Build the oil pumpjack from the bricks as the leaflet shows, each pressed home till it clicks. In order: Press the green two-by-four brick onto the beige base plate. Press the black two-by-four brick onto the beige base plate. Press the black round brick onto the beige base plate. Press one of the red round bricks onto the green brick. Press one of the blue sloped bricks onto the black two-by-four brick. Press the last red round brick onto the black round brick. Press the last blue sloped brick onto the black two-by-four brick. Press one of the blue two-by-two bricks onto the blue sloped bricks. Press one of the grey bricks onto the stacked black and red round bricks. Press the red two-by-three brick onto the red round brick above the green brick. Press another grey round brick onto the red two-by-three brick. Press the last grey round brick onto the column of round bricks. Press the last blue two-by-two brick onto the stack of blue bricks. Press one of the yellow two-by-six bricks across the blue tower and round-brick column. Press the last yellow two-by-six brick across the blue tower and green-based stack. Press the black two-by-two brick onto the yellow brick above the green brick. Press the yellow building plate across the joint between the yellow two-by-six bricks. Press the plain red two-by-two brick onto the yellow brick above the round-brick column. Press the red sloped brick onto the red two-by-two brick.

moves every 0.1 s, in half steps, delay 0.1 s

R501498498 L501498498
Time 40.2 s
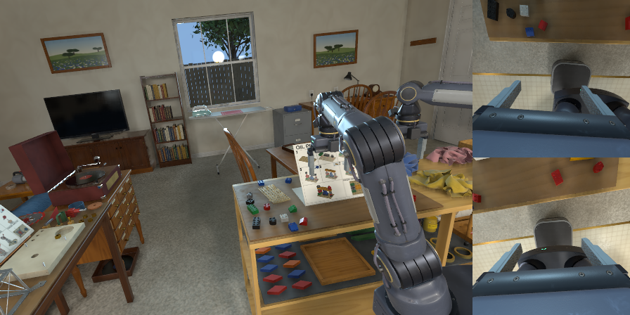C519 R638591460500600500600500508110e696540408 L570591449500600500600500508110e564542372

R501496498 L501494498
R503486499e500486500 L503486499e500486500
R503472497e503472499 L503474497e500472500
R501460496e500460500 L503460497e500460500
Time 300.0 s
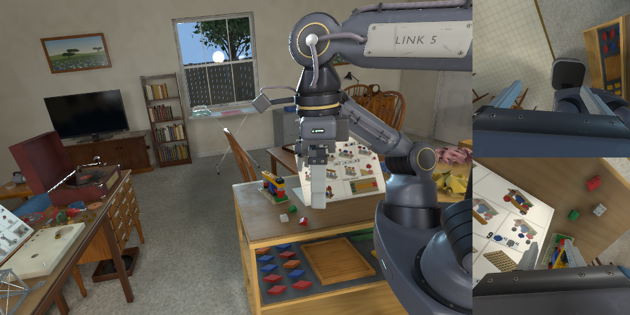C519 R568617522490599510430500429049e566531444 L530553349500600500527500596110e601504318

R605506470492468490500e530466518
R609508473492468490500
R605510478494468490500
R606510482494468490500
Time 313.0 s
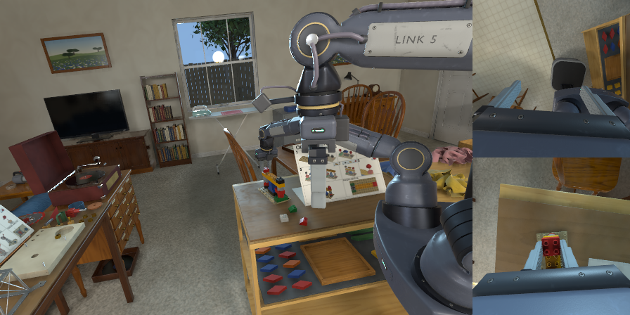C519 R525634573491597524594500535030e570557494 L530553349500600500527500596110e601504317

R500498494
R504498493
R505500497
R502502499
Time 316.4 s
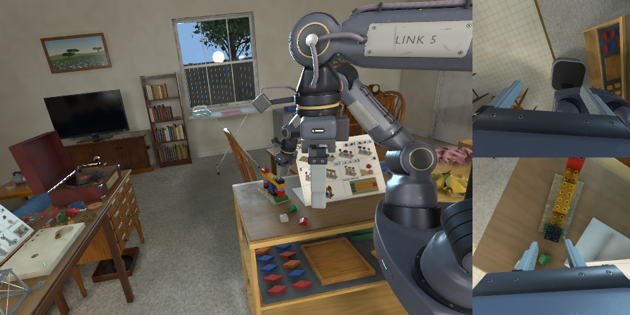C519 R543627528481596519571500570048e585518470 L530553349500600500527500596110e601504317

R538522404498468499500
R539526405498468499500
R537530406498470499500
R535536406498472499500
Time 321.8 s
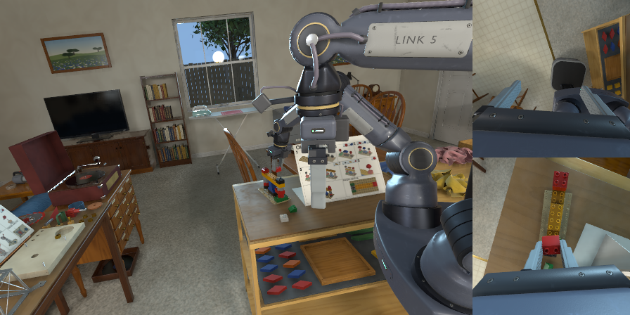C519 R536621542486597521585500553030e579524470 L530553349500600500527500596110e601504317

R468500591502524501500
R468502591501520502500
R469504585501516502500
R475506570499510502500
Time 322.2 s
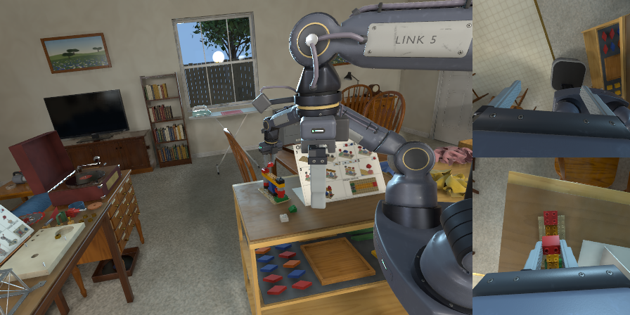C519 R529622562490597524593500538030e571539481 L530553349500600500527500596110e601504317

R480508551
R488510530502500501500
R496510515
R499506504
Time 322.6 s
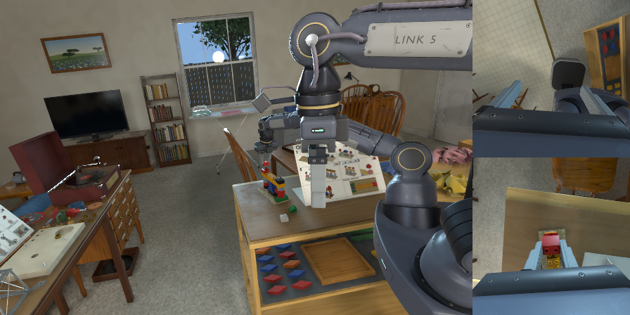C519 R525624572491597524594500535030e571552491 L530553350500600500527500596110e601504317

hold
hold
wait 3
R503496497
hold
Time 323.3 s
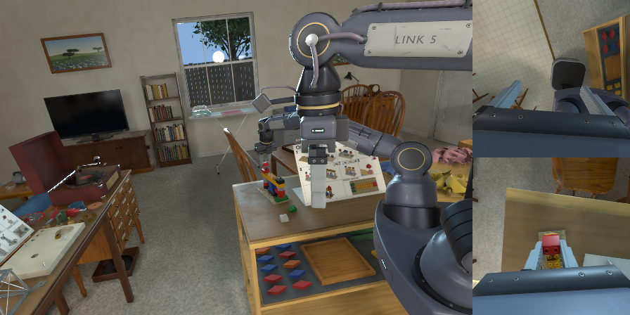C519 R525625572491597524594500535030e571553492 L530553350500600500527500596110e601504317

hold
hold
R501508496
R501516496
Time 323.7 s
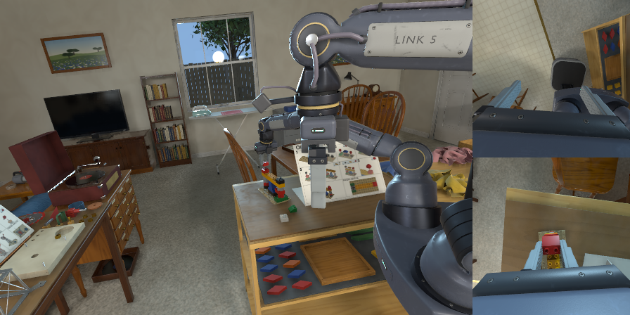C519 R525625572491597524594500535030e571552492 L530553350500600500527500596110e601504317

R501518496
R502514499
R502510499
R502508499
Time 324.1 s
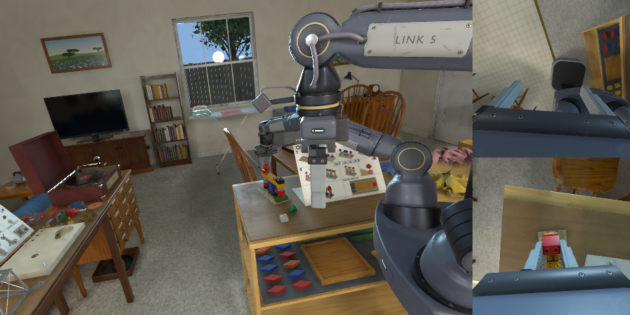C519 R525629571491597524594500535030e570554492 L530553350500600500527500596110e601504317

R502510499e494510498
R502510499e494512498
R502516499e496514501
R502522499
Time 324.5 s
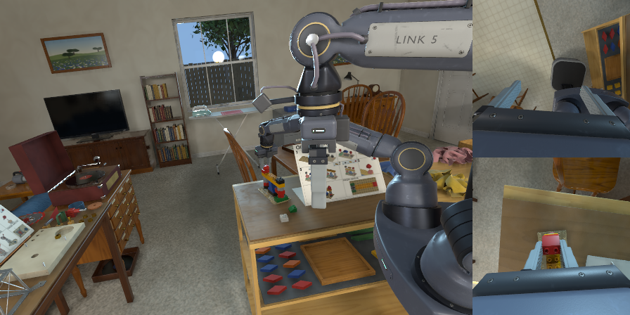C519 R525630571491596525594500535030e569555491 L530553349500600500527500596110e601504317

R502522499498500499500
hold
hold
R502510499498500499518
R502500499500500500500
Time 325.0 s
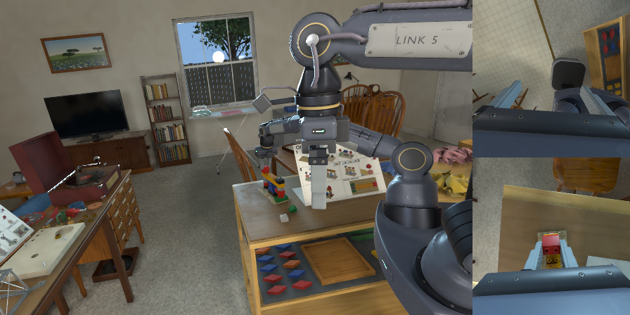C519 R525630571490596525593500535030e569555492 L530553349500600500527500596110e601504318

R502498499
hold
hold
R501496498
